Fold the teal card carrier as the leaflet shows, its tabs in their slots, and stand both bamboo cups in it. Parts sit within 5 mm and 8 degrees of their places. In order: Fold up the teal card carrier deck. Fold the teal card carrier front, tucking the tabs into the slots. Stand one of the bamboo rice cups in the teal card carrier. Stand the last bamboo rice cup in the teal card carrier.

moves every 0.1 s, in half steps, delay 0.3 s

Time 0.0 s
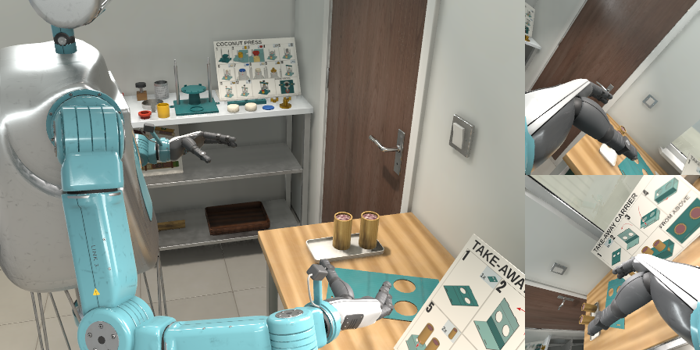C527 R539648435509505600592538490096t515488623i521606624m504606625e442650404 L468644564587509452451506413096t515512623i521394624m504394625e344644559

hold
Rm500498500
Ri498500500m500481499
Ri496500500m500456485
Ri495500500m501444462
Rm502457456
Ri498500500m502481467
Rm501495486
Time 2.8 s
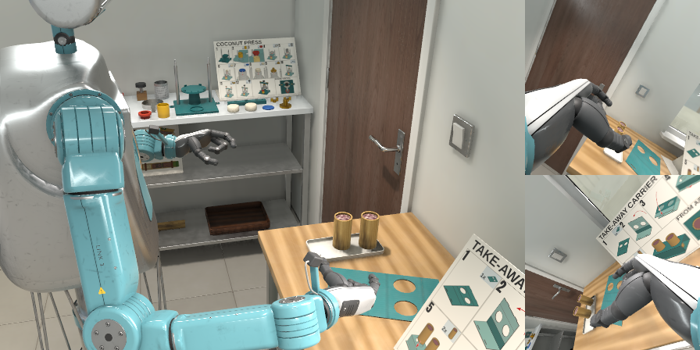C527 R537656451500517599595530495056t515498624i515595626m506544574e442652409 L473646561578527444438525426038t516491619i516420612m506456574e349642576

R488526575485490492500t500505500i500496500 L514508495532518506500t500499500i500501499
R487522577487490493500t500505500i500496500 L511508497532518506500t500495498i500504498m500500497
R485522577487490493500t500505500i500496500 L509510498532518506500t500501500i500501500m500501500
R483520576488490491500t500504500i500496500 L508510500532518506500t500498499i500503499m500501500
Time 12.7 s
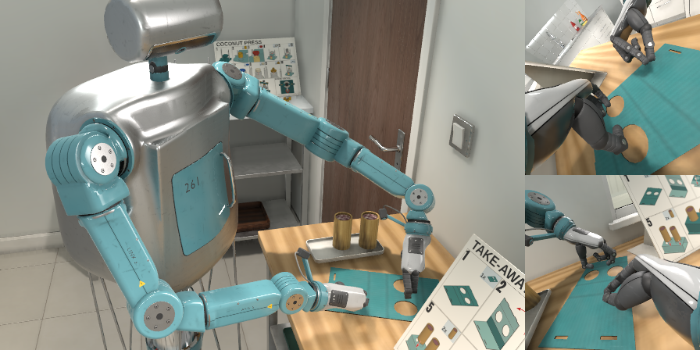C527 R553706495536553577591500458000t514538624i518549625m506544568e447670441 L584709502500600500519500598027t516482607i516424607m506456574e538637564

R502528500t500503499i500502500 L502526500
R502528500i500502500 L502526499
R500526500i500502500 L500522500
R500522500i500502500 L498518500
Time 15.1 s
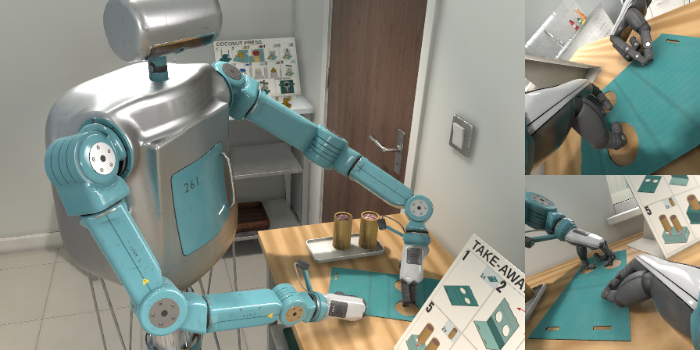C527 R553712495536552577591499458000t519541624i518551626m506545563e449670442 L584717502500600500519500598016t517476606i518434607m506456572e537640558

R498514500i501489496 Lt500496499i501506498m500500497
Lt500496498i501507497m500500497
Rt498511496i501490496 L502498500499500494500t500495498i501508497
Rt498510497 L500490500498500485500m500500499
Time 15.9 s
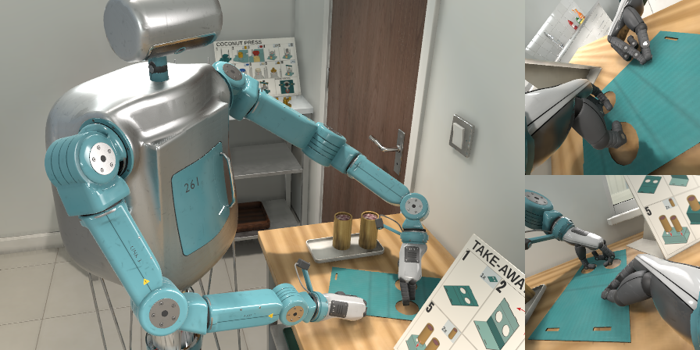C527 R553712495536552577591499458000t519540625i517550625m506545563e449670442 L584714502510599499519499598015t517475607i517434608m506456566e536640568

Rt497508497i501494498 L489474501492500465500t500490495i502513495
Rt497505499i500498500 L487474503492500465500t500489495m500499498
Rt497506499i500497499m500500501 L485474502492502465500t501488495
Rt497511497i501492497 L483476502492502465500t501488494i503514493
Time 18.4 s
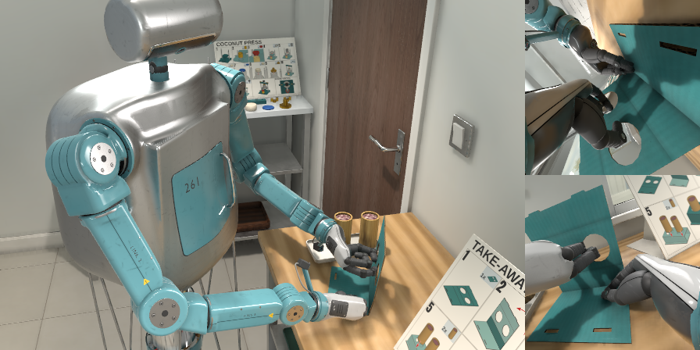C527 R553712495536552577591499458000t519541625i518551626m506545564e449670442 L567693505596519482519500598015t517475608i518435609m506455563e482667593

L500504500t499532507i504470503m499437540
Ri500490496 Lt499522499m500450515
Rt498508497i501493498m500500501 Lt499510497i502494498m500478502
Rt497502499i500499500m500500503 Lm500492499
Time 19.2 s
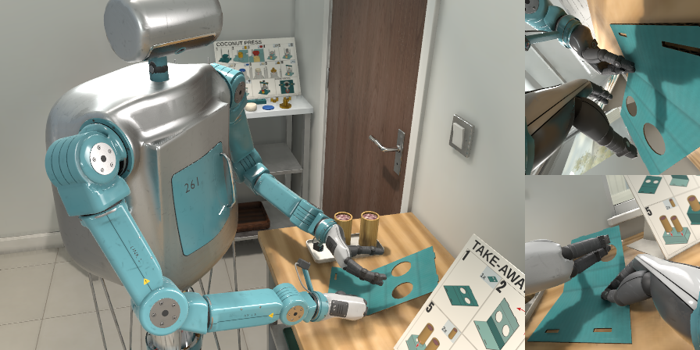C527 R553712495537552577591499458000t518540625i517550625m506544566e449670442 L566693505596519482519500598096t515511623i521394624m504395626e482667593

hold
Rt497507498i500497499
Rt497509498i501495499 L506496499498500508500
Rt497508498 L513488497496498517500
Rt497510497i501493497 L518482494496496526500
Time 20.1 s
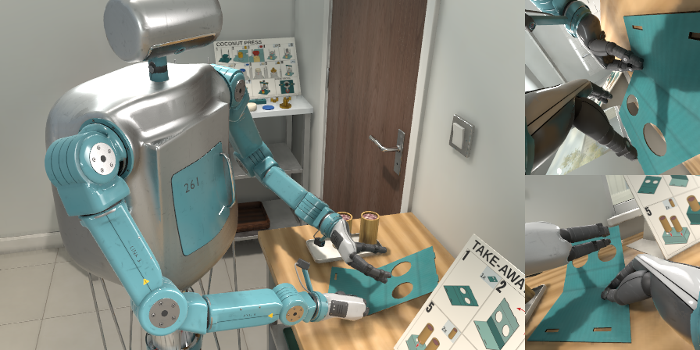C527 R553712495537552577591499458000t518541625i517551625m506543569e449670442 L569691504592535483516506599096t515513623i521394624m504394625e494662597

Rt498509498i501493498m500501498 L527478492495496538500
Rm500501500 L527478492495496538500
Rt498507497i501495498 L528478495493496535500
Rt497502499i500499500m500500504 L528480495493496535500
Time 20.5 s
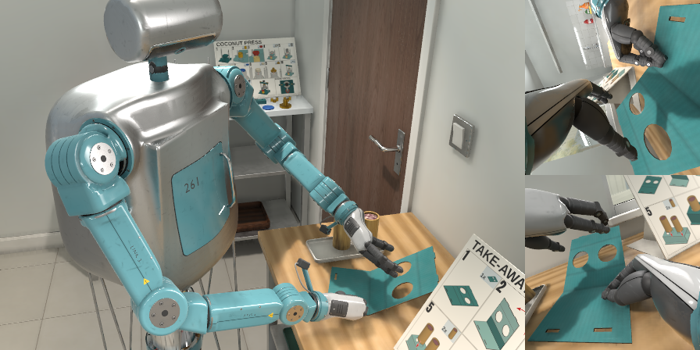C527 R553712495537552577591499458000t518541625i517551625m506544565e449670442 L574687503580557483510515598096t515513623i521394624m504394625e510652599

Ri500501500m500499505 L528480495493496537500
Rm500499506 L529478493493498537500
Rt497505498i500498499 L526478494493498537500
Rt496503499i499500500m500500503 L526480494493496537500
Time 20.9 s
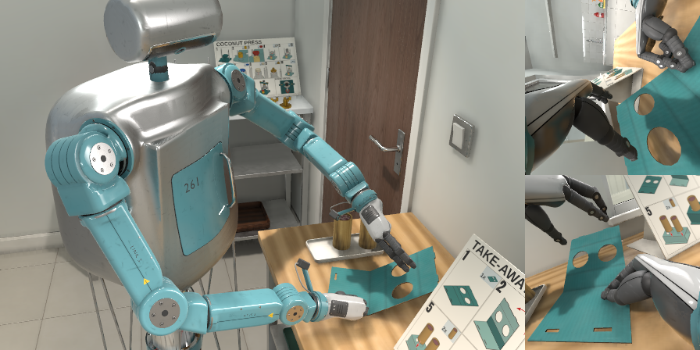C527 R553712495537552577591499458000t519540625i517550625m506544569e449670442 L579683502563575482502521598096t515513623i521394624m504394625e522643599

L528480495493496535500
L529480493493496535500
Rt497511496i501493497m500500499 L529480493493496537500
Rt498512496i502491497m500500497 L529482493493494537500
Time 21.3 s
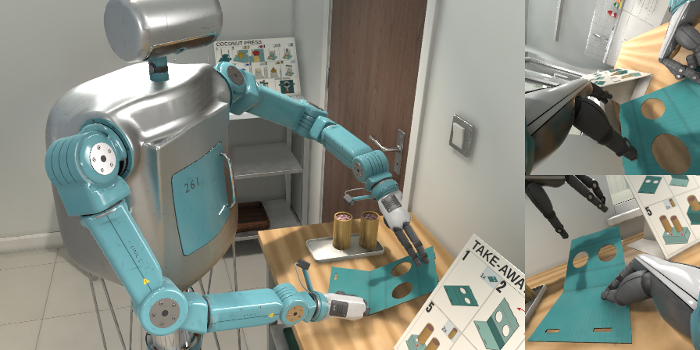C527 R553712495537552577591499458000t518539625i517550625m506543573e449670442 L584679500542588479493526596096t515513623i521394624m504394625e530634596

Rt497509497i501494498 L531482491493494535500
Rt497503499i500501500 L541492485496488532500
Rt496504499i499499500m500500501 L554502480500478527500
Ri499500500 L565514477504470517500e526492438
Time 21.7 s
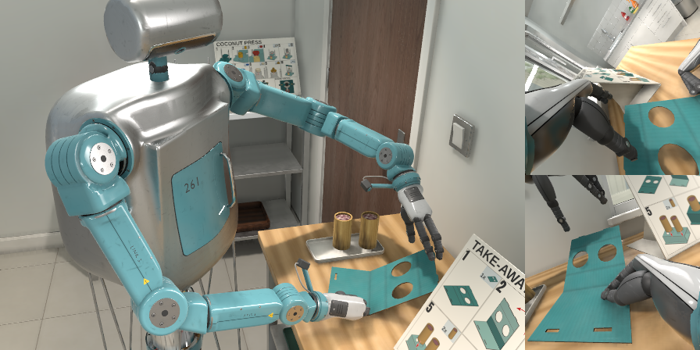C527 R553712495536552577591499458000t519540625i517550625m506543571e449670442 L590675499518595476482527595096t515513623i521394624m504394625e535631589

Rt496506498i500498499m500500502 L568522474506466510500e522490435
Rt498513496i502490497m500500499 L568532476509466504500
Rt498514495m500500497 L563544477510466502500
Ri502489496 L546558482506472499500
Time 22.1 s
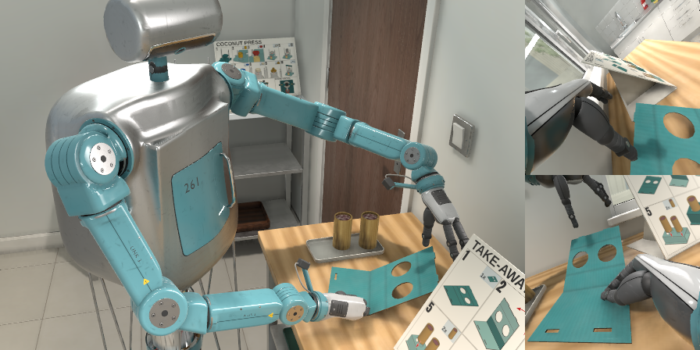C527 R553712495537552577591499458000t518540625i517551625m506543572e449670442 L602677494508598479461522589096t515513623i521394624m504394625e540630576

Rm500500497 L523568491502482499500
Rm500500497 L493544502502488499500
Rm500500497 L465502510500490498500
Rm500500497 L449468514499490498500
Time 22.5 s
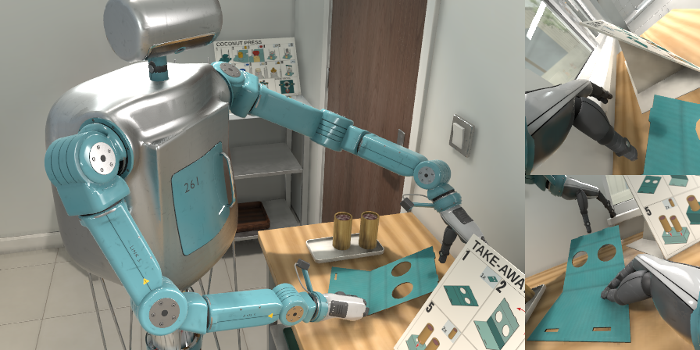C527 R553712495536552577591499458000t519541625i518551626m506543569e449670442 L611688491509599485444517581096t515513623i521394624m504394625e541632563

Rm500500497 L445454515499490498500
Rm500501498 L438452516498490500500t502501500
Rm500501498 L432454516496490499500
Rm500501499 L425458519496488499500t504502500
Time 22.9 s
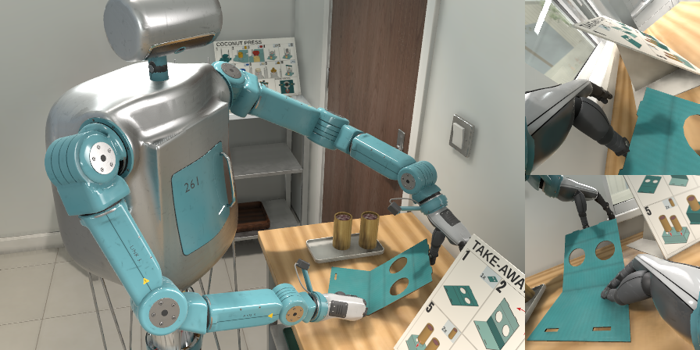C527 R553712495536552577591499458000t520541625i518551626m506543565e449670442 L603683493512598486438518576096t513510623i521394624m504394625e539632575

L419464521497486497500t504502500
L414472522495482497500e474504553
L410484523495478495500e472510547
L411500526495474495500
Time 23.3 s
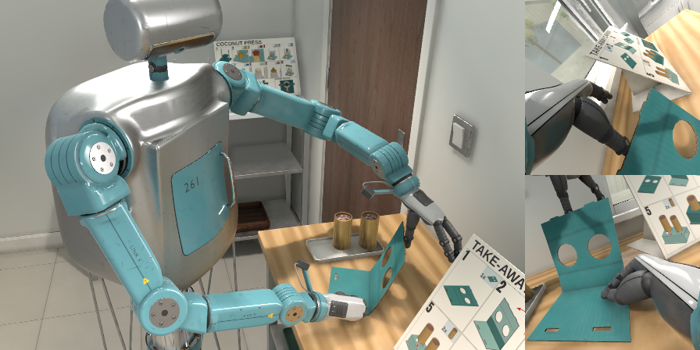C527 R553712495536552577591499458000t520541625i518551626m506544564e449670442 L587674497515598485432521570096t515512623i521394624m504394625e535632589

L415512526494468492500
L423526526492466490500
L430538524492466490500t501502499
L438552524497464495500
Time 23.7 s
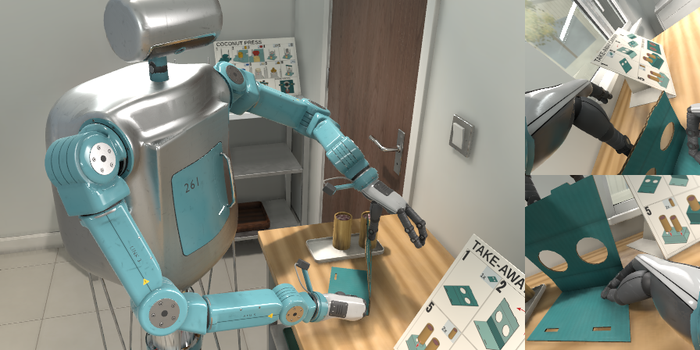C527 R553712495536552577591499458000t520541625i518551626m506545564e449670442 L568673503523596484421528555096t516512623i521394624m504394625e528636597

Ri500489496 L447560524500464500500
L458562521501466502500
Rt497511496i501490496 L469560517501470502500e471540476
Rt497509497i501492497 L477554511501480502500
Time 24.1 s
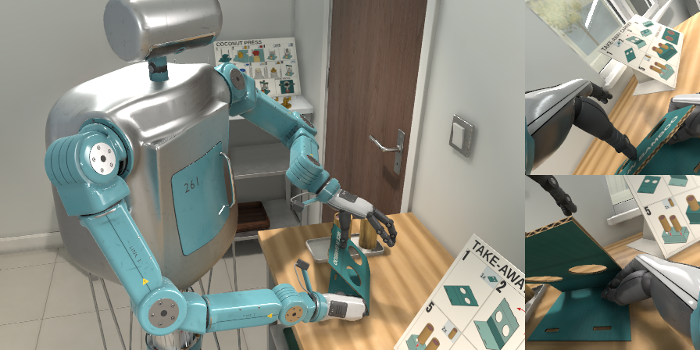C527 R553712495537552577591499458000t519542625i518551626m506544563e449670442 L555681508532594488412534532096t515511623i521394624m504394625e518648596

Rt497504499i500497499m500500503 L482544506502490500500t501503499
Rt496502499i499500500m500500506 L484538504t501503499
Rm500500508 L485532502
Rt496504499i499498500m500500508 L489526503
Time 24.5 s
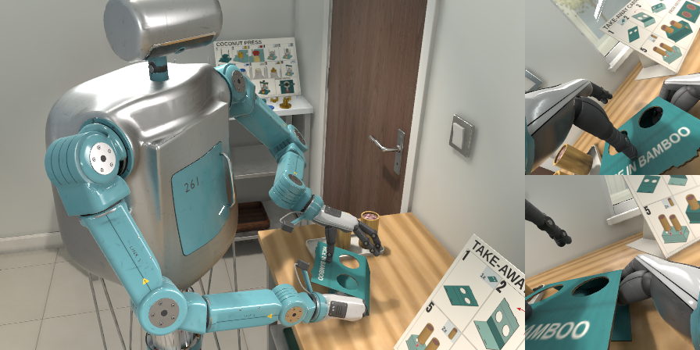C527 R553712495537551578591499458000t519541625i518550625m506544563e449670442 L550692511532594493407533518096t516512623i521394624m504394625e513654593

Rt497510497i501492497m500501505 Lt500505498
Rt497513496i501488496m500502501
Rm500501498 Lt500506497
hold
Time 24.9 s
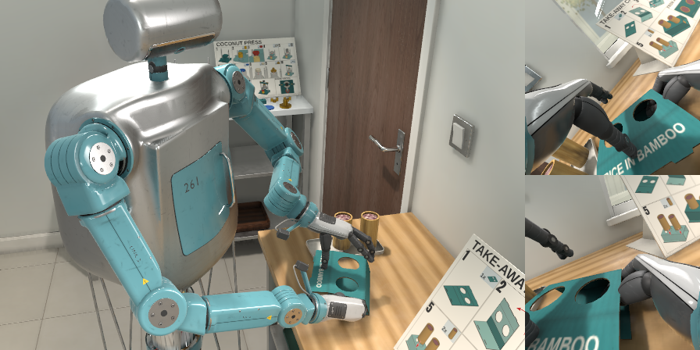C527 R553712495538549578590499457000t519541625i518552626m507541569e449670442 L548695511532594493407533518096t516510624i521394624m504394625e511656593

Rt497510496i501490496m500500497 Lt499507497
L498518501t499509496
L496530501502498499500t499507497
Rt497512496i501488496m500501499 L498536501t499507497
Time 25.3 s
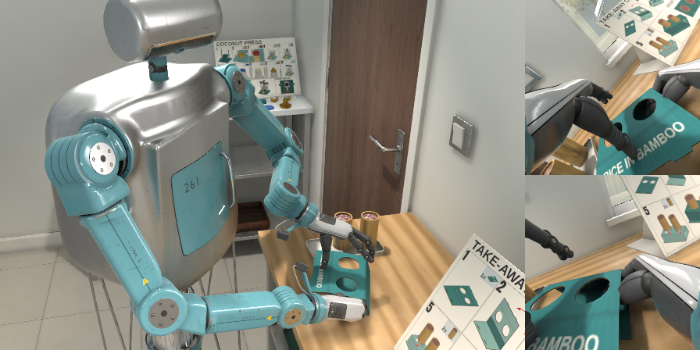C527 R553712495538549578591498458000t519542625i518552626m507542567e449670442 L548695511532594493407533518096t516511623i521394624m504394625e511656593

L500538502
L500534502t500506498
Ri499489496m500501499
Lt501501500
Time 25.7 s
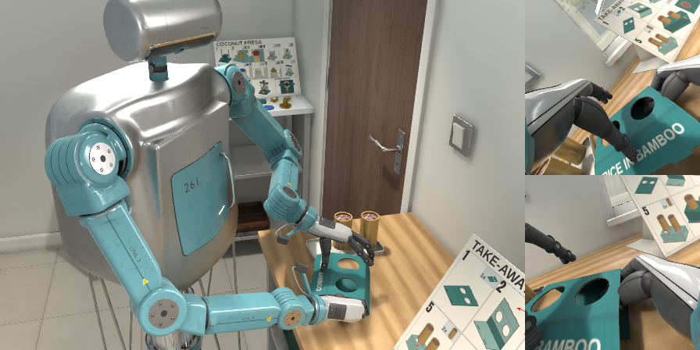C527 R553713495538549579591497458000t521542625i519551626m507543565e449670442 L548698511532594494407533516096t514514622i521394624m504394625e510657592

Rt495510496i499490496
Rt496508498i500493498m500500501 Lt502497501
Rt496503499i499499500m500500503
Rt496503499i499501500m499499506
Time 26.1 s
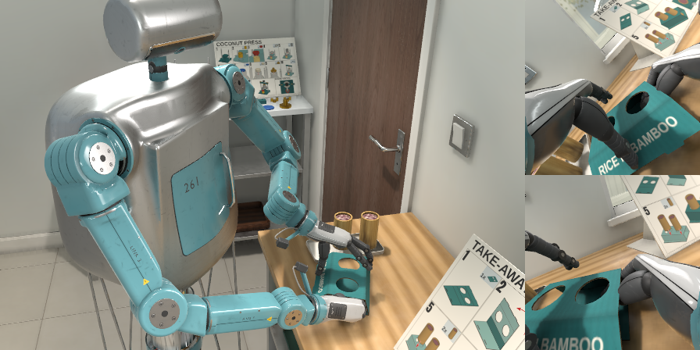C527 R553712495537549579591498458000t519541625i517550625m507544564e449669441 L547701511532595494407532517096t514520619i521394624m504394625e510657592

Rm499500507 Lt504499501
L504508501
R500512502490500508500m500502506 L508512500500500502500t503498501
R500512500487500509500 L513518499500502508500t502497501
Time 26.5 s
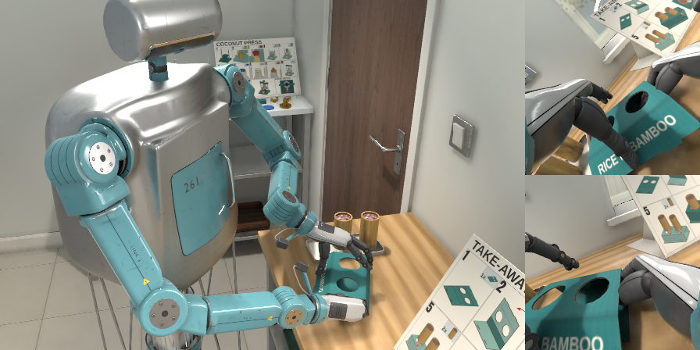C527 R553712495537549579591499458000t519540625i517550625m507542567e449670441 L547701511532595494407532517096t514520619i521394624m504394625e510657592

R500512500485500509500 L515520498503502513500t502497501
R501512502484500508500 L516522500504502516500t504498501
L519522498504500517500t503499501
L521520497505500520500t502496502e521490489
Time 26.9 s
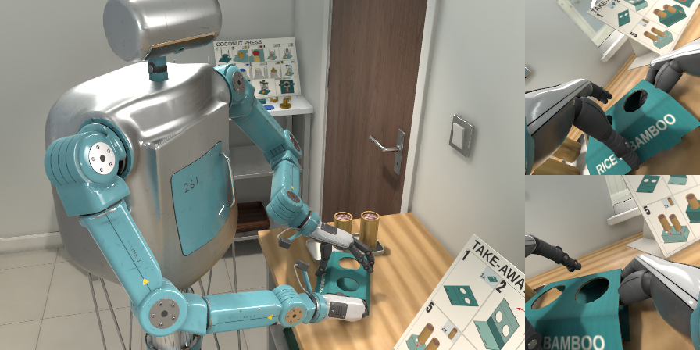C527 R553712495536551578591500458000t519540625i517550625m507541570e449670441 L548703511526597495405526518096t515521618i521394624m504394625e511657592

L517518498503500519500t501495502e521490489
L515514498502500515500t500494502
L513510499502500509500t499494503
hold
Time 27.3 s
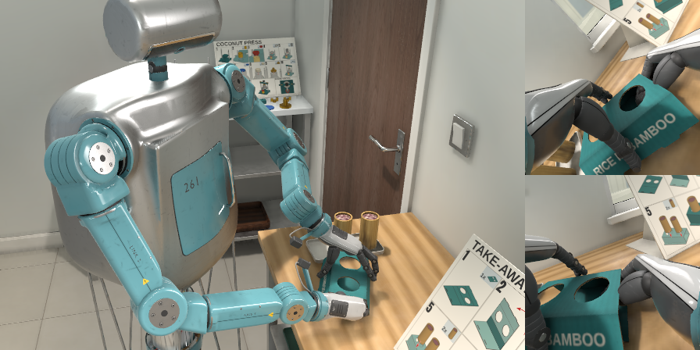C527 R553712495535554577591499458000t519539625i517550625m507543571e449669442 L550706511510599498402511519096t517524617i521394624m504394625e515655590

Rm499501502 Lt499493502
Lt499493502
Lt499492502
hold
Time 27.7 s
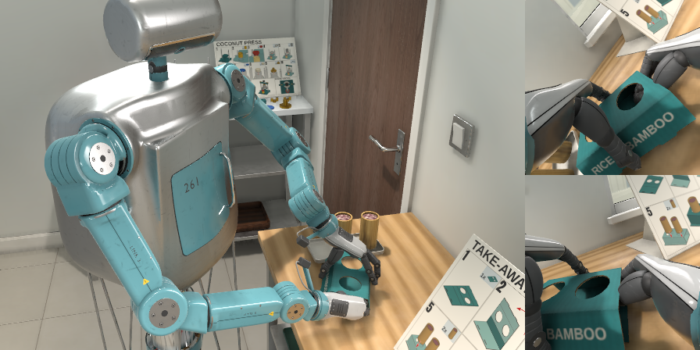C527 R553712495535554576591500458000t519539625i517550625m507543572e449670442 L551707511506600499402506519096t516522618i521394624m504394625e516654589

Lt498493503
Lt498494503i500502501
Lt499493503
Lt499491503
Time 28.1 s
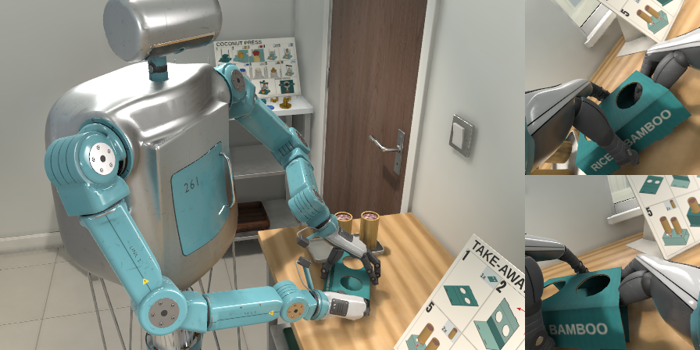C527 R553712495535555576591500458000t519539625i517550625m506543573e449670442 L551707511506600499402506519096t516518619i521393624m504394625e516654589

Lt499491502i500503501
Lt499491502
Lt499491502
Lt499491502
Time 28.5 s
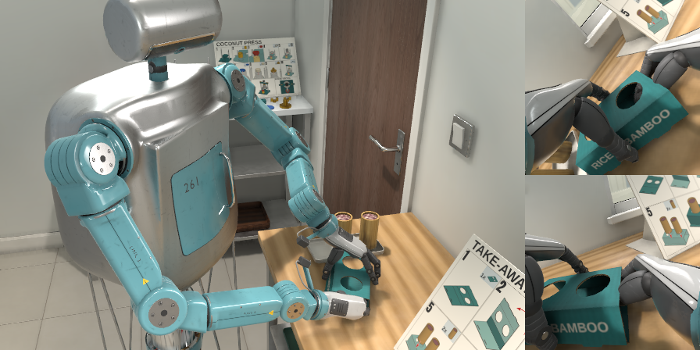C527 R553712495535555576591499458000t519539625i517550625m506544573e449670442 L551707511506600499402506519096t516514622i521393624m504394625e516654589

Lt499490503
Lt499489503
Lt499487503i500505502m500503500
Lt499493502m500505500
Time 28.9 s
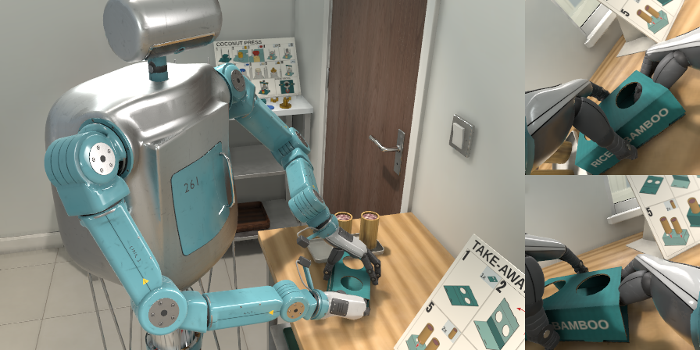C527 R553712495535555576591499458000t519539625i517550625m506544573e449670443 L551707511506600499402506519096t516511622i521394624m504394625e516654589

Lt499495501i500504501
Li500503501m500499500
L502504500t499488502i500506502m500501500
Lt500482503i500509503m500503501
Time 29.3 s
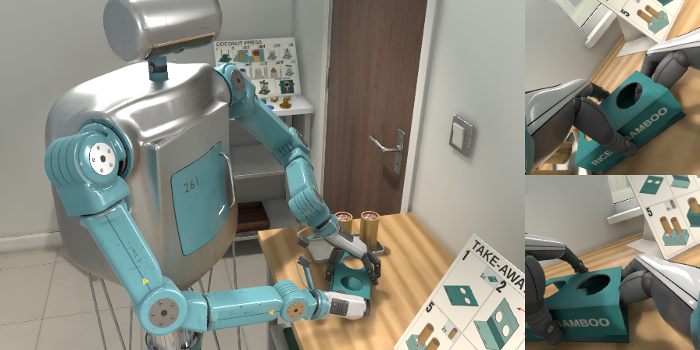C527 R553712495535555576591499458000t519539625i517550625m506544573e449670443 L552707511506600499402507519096t516509624i521395625m504398625e516654589

Lt500480503i499511503
Lt500482502i499512503m500503500
Lt500485502
Lt500487502i500510503
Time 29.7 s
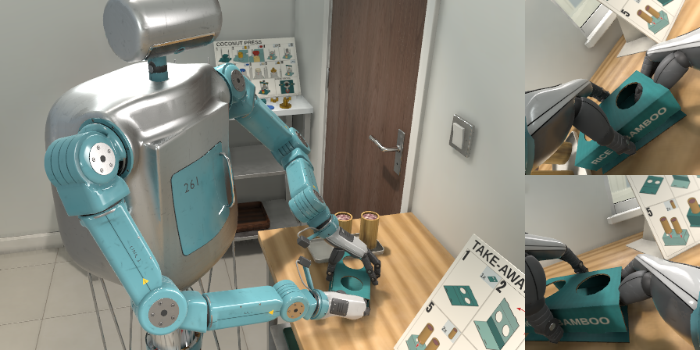C527 R553712495535555575591499458000t519539625i517550625m506544573e449670443 L552707511507600499402507519092t516504625i521396625m504400626e516654589

Lt500491501i500508502
Lt499493501i500507502m500500501
Lt499494501i500507502m500499500
R496512501 Lt499496500i500505501
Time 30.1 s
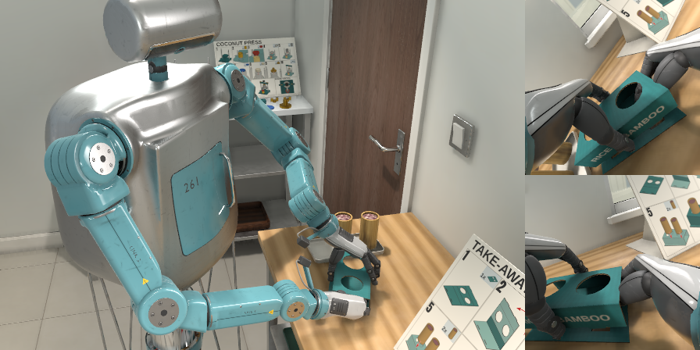C527 R553712495535555575591499458000t519539625i517550625m506544573e449670443 L552707511507600499402507519090t516503625i521396625m504400626e516654589

R493502494 Lt499496501i500504502m500498500
R490492483m500500501
R480484464498500501500
R471476450 Lt500493501
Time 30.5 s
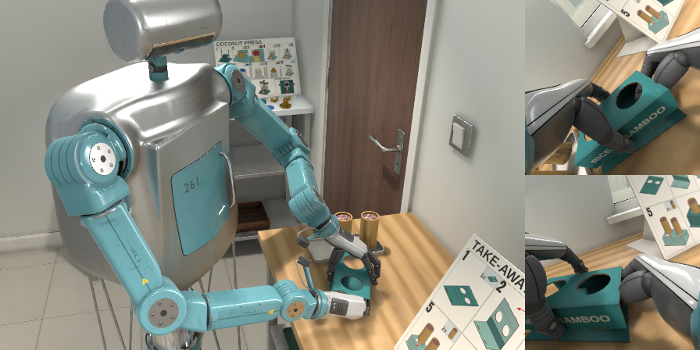C527 R553712495535556575591500458000t519539625i517550625m506544574e448670442 L552707511507600499402507519092t516505624i521397625m504399626e516654589

R467466451e465496440 Lt500488502i500507502m500502500
R465454465498498501500 Lt501486502i499509503m500503500
R469442490493498504500
R476440513490500506500
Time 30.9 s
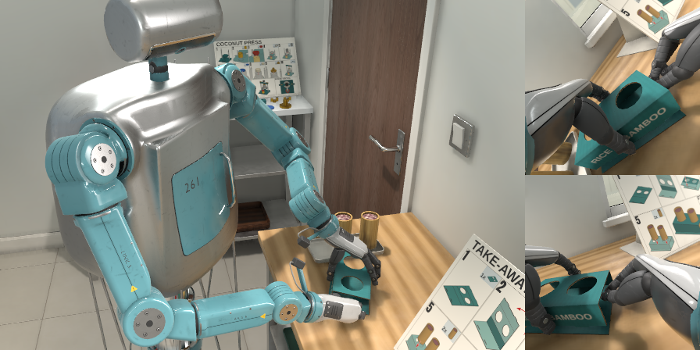C527 R547707486535557574591500458000t517539625i517551625m506544574e442670433 L552707511507600499402507519093t515505624i521396625m504398626e516654589

R490460531491500504500 Lt501489501
R501486537493500502500 Lt501487501i500513503m500502500
R505498528 Lt501486501i500514503m500503500
R503500513498500501500 Lt501489501i500511503m500502500
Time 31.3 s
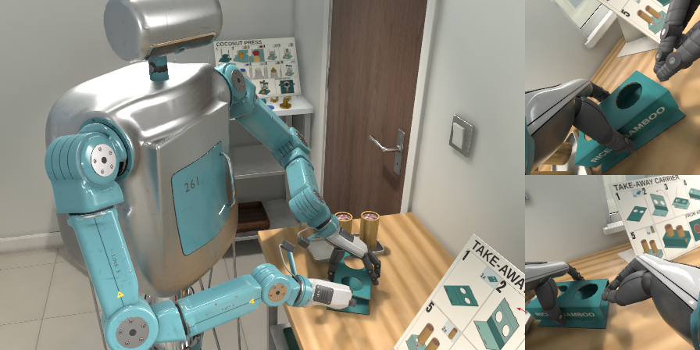C527 R542696487533562571591500458000t517539625i517551625m506544574e438671431 L552707511507600499402507519091t515503625i521395625m504400626e516654589

R501500504t498503499 Lt501493501i499506502m499500500
R501500502 Lt500496501i499505502m500499500
Ri500501500 Lt500498501i499505502
Lt501497501m500498500
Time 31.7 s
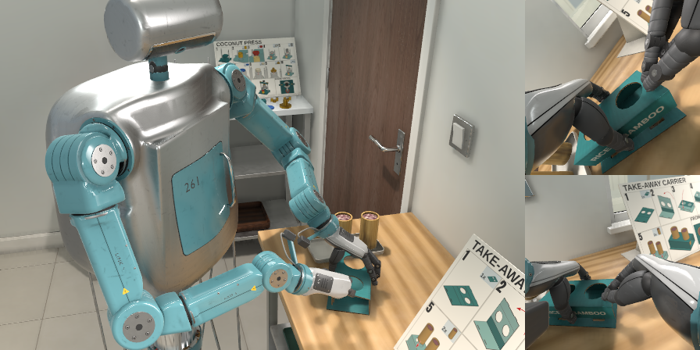C527 R542696490532564570591500458000t517539625i517551625m506544574e439671435 L552707511507600499402507519088t516501625i522396625m504400626e516654589

Lt501494501
Lt501489502i500507502m500501500
Lt501488502i500508502
hold
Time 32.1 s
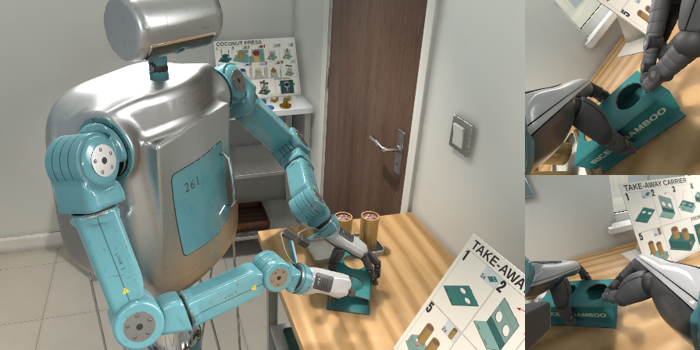C527 R542696491532564570591500458000t517539625i517551625m506544574e439672435 L552707511507600499402507519094t515506624i521396625m504398626e516654589

hold
Rt498503499 Lt501490501i499506502
Lt501492501
Lt501493501i499506502
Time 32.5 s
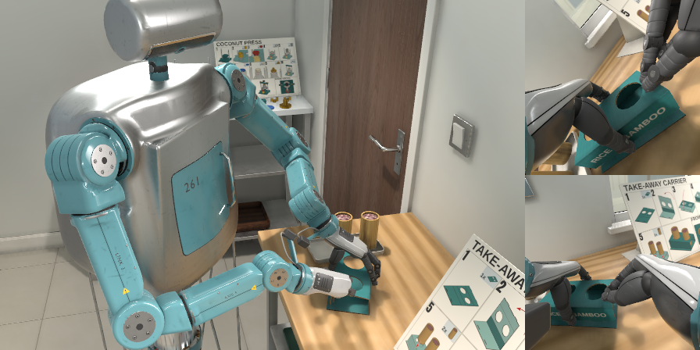C527 R543696491532564570591500458000t517539625i517551625m506544574e439671435 L552707511507600499402507519091t515504624i521397625m504399626e516654589

Lt501494501m500499500
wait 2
R502512500
R504522501500502500500 L500504500500500500500
R504522501 L502508500499500498500t501492501m500501500
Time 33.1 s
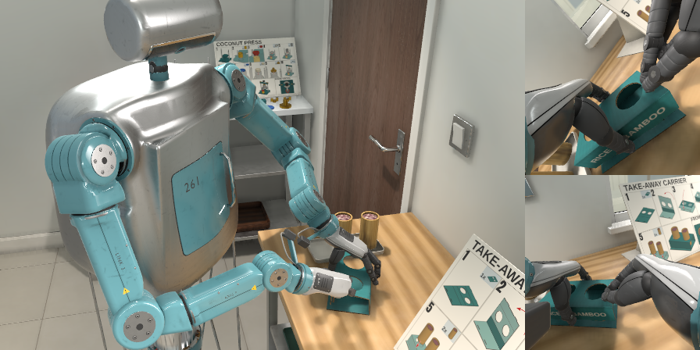C527 R543696491532564570591500458000t516539625i517551625m506544574e439671435 L552707511507600499402507519092t515504624i521396625m504399626e516654589

R502522500 L502508500499500496500i500508502
R502522500 L502508500t501491502
R502516500
R502512500 Lt500494501i500506502
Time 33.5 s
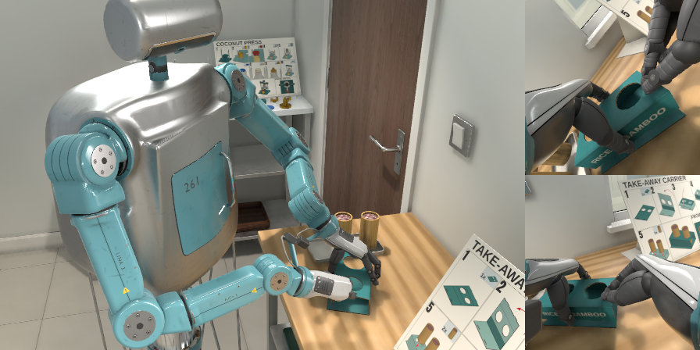C527 R543699491533564570590499457000t518539625i517551625m506544574e439672436 L552708511509600498402510519092t516505624i521396625m504399626e515655590

Li500505502m500499500
Li500507502
Rm500500499 L500506500t500492501i500511503m500501500
Lt500487502i500512503m500502500
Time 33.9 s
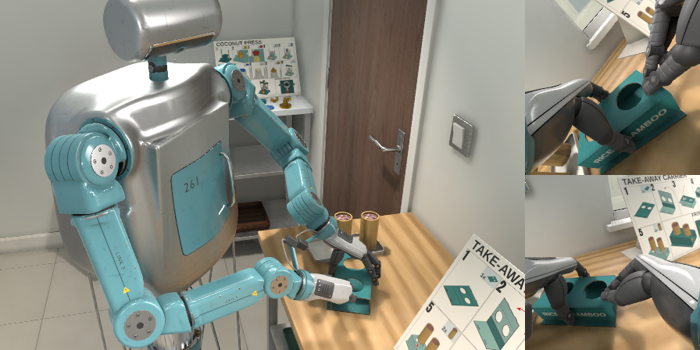C527 R544700491533564570590500457000t519539625i517550625m506544574e439672436 L552708511510599498402511519092t516504625i521394624m504400626e515655590

hold
L498506501501500502500t501487502
Li500509503
Ri500502500 Lt501488502
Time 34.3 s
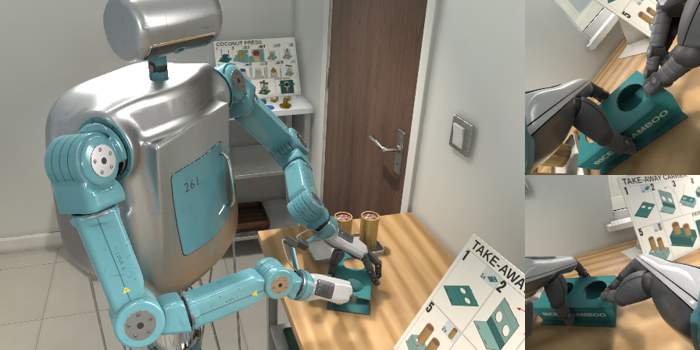C527 R544700491533564570590500457000t519539625i517550625m506544574e439672436 L553708511511599498402511519093t516506624i521396625m504400626e515655590

Rt496502498 Lt500488502
hold
Rt496504498i500501500 Lt500489502m500499500
Rt497511497i501494498m500500498 Lt500486502i499511503m500501500
Rt497512496i501493497m500500497 Lt501474501i499519504m500505500
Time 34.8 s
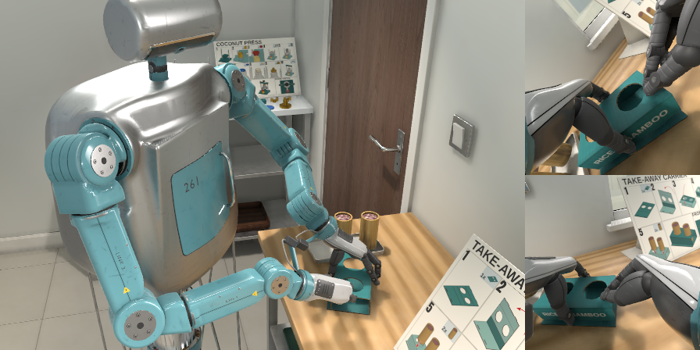C527 R544700491533564570591500457000t519539625i517550625m506544574e439672437 L553708511511599498402511519092t516505624i521396625m504401626e515655589

R502510499t497511497i501494498m500500497 L500506500t502462499i499527504m500510500
R504508499t496508498i500497499m500500497 L500504500t502462499
R504506499m500500497 L502502500t501470500i499523504
Rt496507498i500498499m500500499 Lt500480501i499519504m500505501
